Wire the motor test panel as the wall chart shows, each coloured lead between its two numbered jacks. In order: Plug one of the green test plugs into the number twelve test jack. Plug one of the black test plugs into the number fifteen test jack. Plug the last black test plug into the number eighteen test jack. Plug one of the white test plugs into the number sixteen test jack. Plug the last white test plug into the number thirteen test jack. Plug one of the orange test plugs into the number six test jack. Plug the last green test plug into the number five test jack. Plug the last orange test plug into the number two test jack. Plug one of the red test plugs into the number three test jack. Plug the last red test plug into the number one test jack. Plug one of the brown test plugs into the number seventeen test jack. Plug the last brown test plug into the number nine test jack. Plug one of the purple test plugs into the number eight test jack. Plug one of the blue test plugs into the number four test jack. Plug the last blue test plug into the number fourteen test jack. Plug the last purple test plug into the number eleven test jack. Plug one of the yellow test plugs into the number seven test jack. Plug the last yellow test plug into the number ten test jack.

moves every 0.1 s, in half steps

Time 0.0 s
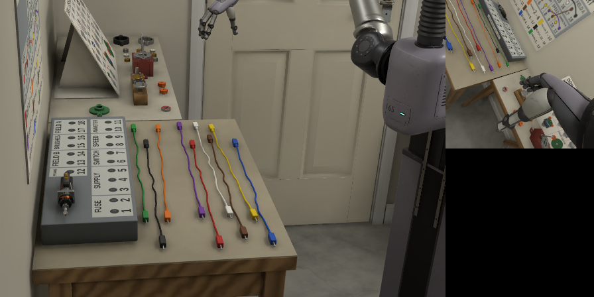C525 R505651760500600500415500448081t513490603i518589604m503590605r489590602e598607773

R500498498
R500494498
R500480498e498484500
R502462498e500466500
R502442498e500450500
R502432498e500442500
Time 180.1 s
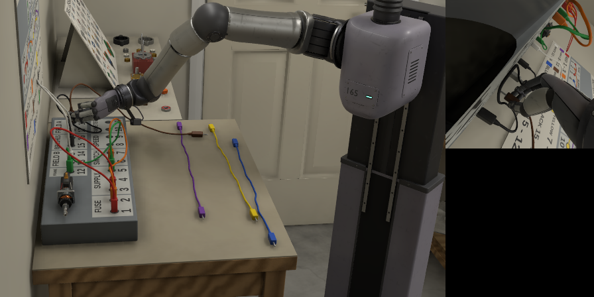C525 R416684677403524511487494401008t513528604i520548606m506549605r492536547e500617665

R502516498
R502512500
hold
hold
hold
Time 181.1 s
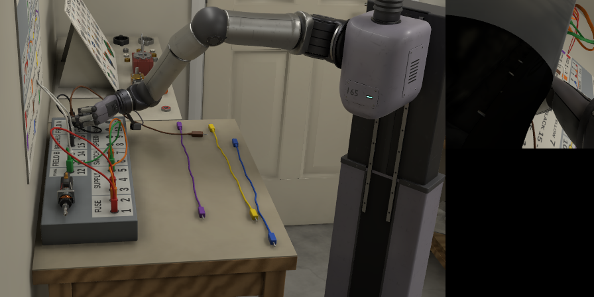C525 R416686677403524511487494401008t512528604i520548606m505549605r492536547e500619666

R502510502479500494500t507540474i495477487m499481489
R502516504477500495500t508541474i496476487
R500522504481500492500
R501526506487500491500m499480488
R500528504489500493500t508541474i495476488m499479488
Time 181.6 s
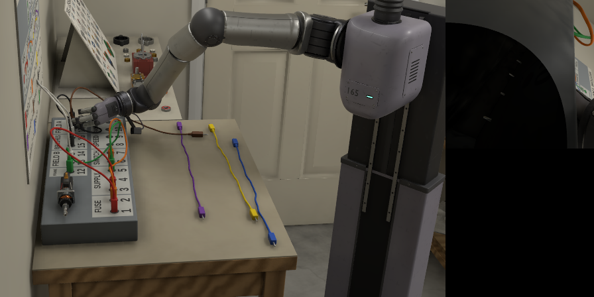C525 R416688677404528508487483402006t510529604i519547605m505549605r492536547e498621669

R501530506491500493500
hold
R500516504500502496500t510541473m498477487
R502506504506502497500
R500504504
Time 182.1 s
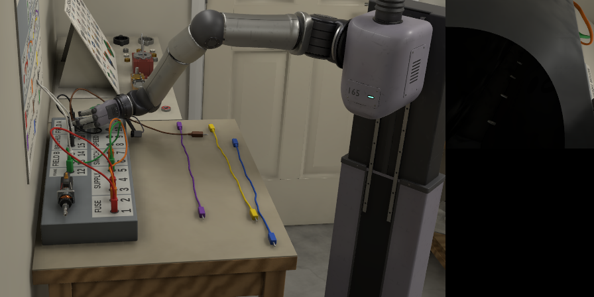C525 R416690677404529507487480403006t508530604i520547606m506550605r492536547e498623671

hold
hold
hold
R502504504t510541475
Rt508532483i496483492m498484491r500500502
R504500504t505510496i499498497m499497497r500498505
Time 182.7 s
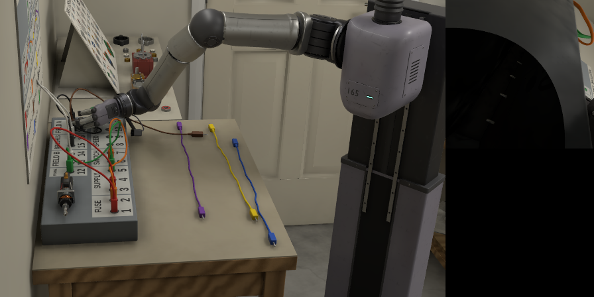C525 R416689677405529507487481403006t510529604i522547606m508549605r492536548e498622670

R506498503t503494501i500509500m499506500r500498507
R516492502t502491501i498511500m498508500r500499505
R528480499502500500500t503490501i499509500m499507500r500500504
R540454496t501494500i499507499m499505500
R550434496500498498500t500499500i499503499m499501500
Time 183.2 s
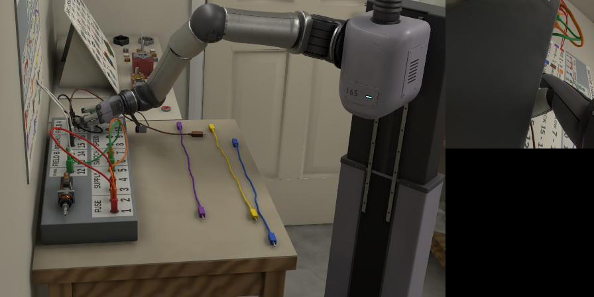C525 R420686677405530508487482402026t513521605i520559605m505559605r492534555e499618668

R561418501501496488500i500500499m500499500
R570412510502494478500i500498501e538396482
R581418523502492462500
R592430532500490450500m500499500
R601444539501488439500
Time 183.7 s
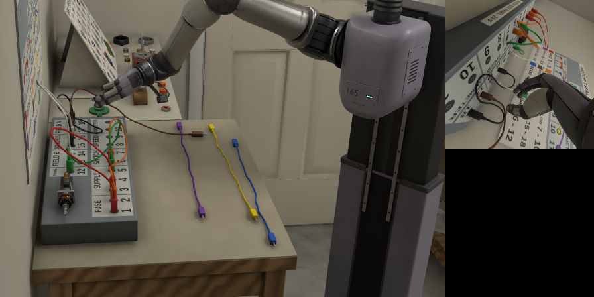C525 R434672680412548503488486402024t512522605i519558606m505557605r492534555e506600665

R605458542503486433500
R608470546502486429500
R610480546502486427500
R610488548502486427500
R612492546502486427500
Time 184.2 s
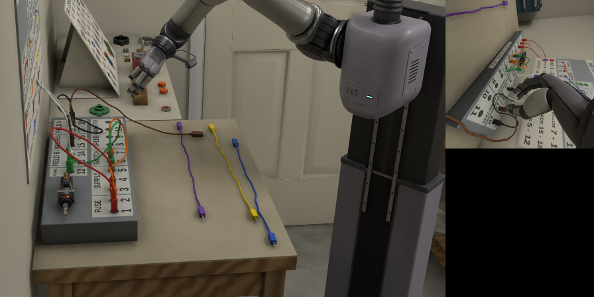C525 R455668688441581497493491401023t512522605i519558606m505557605r492534555e512590664

R610496546502484427500
R608500544502484427500
R606512544504484427500
R601524543504484427500
R595540540502484429500
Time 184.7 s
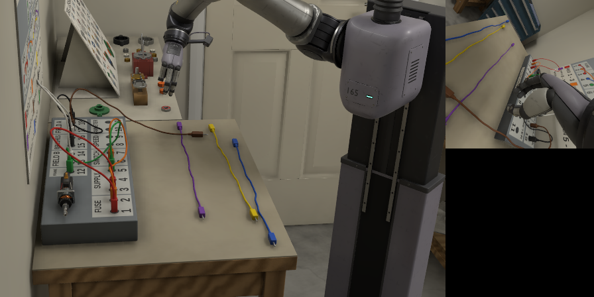C525 R476671697484599495500495400023t512522605i519558606m505557605r492534555e510591666

R591552536502484431500
R580568531501486437500
R567578527502488445500
R548588519502492462500
R532588513501494476500
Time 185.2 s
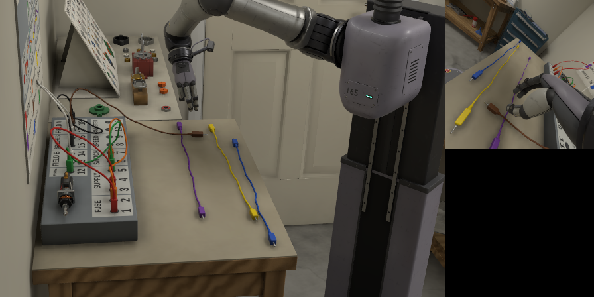C525 R490684702521598496506495400023t512522605i519558606m505557605r492534555e503602671

R519576506
R510558501
R504536500
hold
R502506500
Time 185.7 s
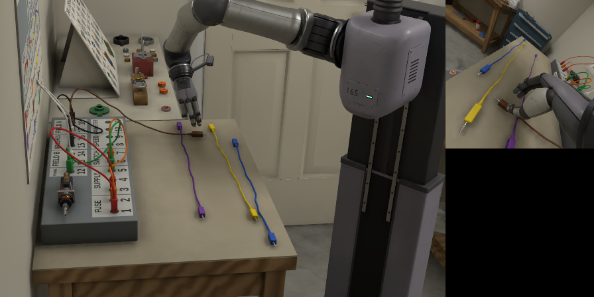C525 R491694703524597497507495400023t512522605i519558606m505557605r492534555e500609674

hold
hold
R502512500
R502524500
R500540500
R500546500
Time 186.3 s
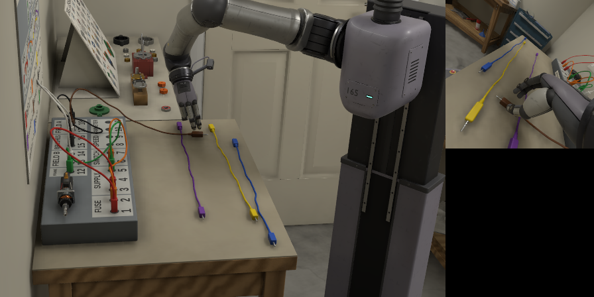C525 R492697703524597496507495400023t512522605i519558606m505557605r492534555e499611675

R500542500
R502532500
hold
hold
hold
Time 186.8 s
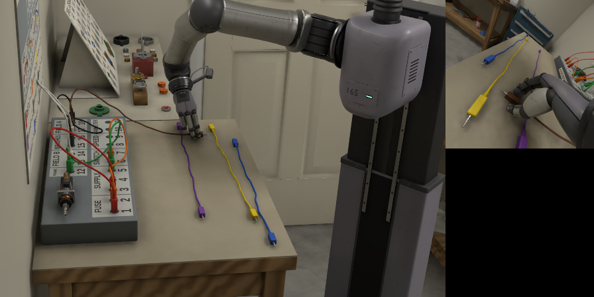C525 R491703703524597497507495400023t512522605i519558606m505557605r492534555e498615676

hold
R502500498500502498500t500505500i500494500m500495500
hold
Rt500506500i500493500m500495500
R502500500500500500500t500506500i500493500m500495500
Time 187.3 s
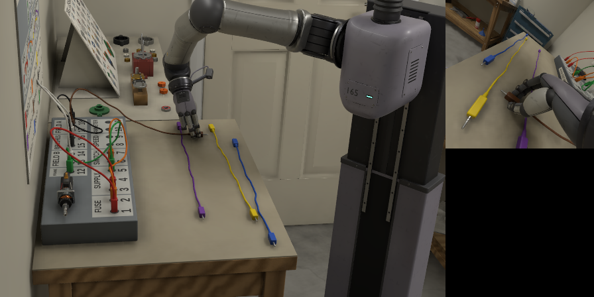C525 R491703703525597496506495400013t513526605i520551606m505552605r492534555e498615676

R502500500t500506499i500493499m500495500
Rt500501499i500498499m500495500
Rt500505498i500496498m500499499
Rt501514496i499493498m500496498r500500499
Rt502521493i498490497m499493496r500500497
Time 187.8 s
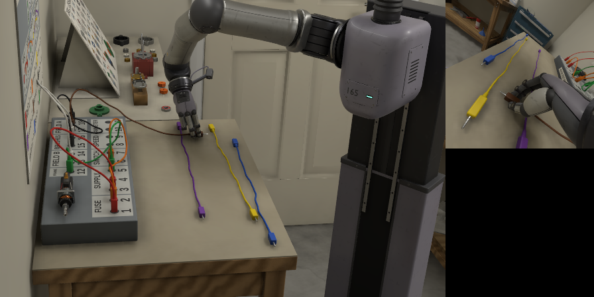C525 R491703703525597496507495400009t512528604i520548606m506550605r492534555e498615676

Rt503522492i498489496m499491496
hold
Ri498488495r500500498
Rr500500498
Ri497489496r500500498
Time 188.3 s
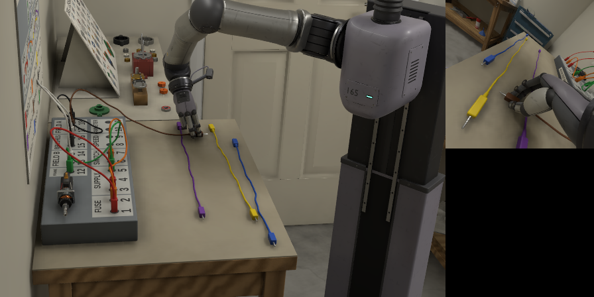C525 R491703703525597496507495400008t512528605i521547606m505550605r492534551e498615676

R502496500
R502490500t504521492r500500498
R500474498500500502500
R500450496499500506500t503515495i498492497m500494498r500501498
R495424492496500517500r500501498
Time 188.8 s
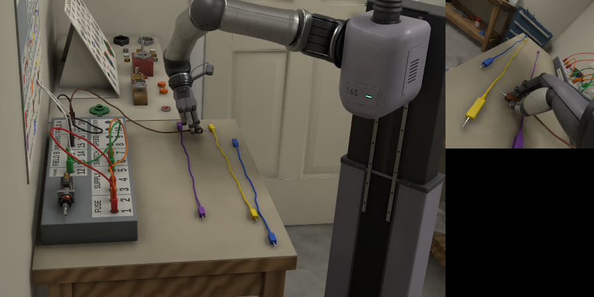C525 R491699703523597496507495400008t512528605i520548606m505550605r492535548e498613676

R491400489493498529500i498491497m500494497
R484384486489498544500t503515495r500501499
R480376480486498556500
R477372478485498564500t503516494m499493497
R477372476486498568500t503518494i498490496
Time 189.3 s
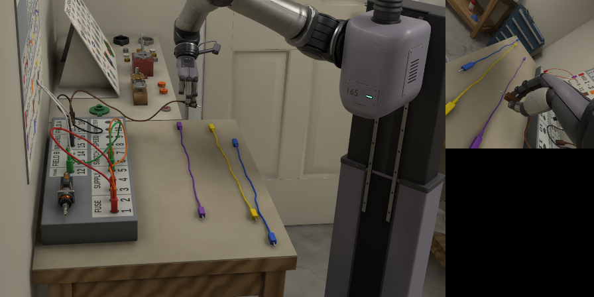C525 R487677699493599489510490401008t513528605i520548606m505549605r492536547e505597671

R473376477486500570500t503520492i497488495m499492496
R471382473486500572500t503521492m500491496e568414496
R462398468488502572500e574412512
R449418459490502572500e568424516
R434444449492504571500
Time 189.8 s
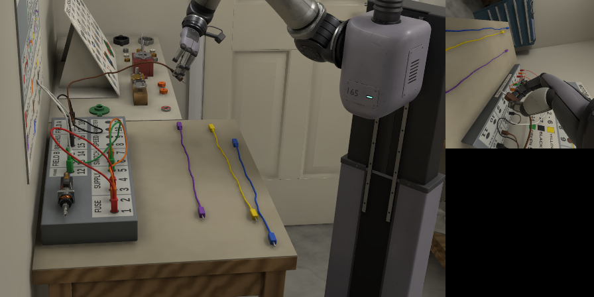C525 R478657693449584481515488402008t513528605i519548606m506549605r492536547e518580670

R419470439492504569500
R408488430494504569500
R401500427494506569500
R399506425496508569500
R399510425496510569500
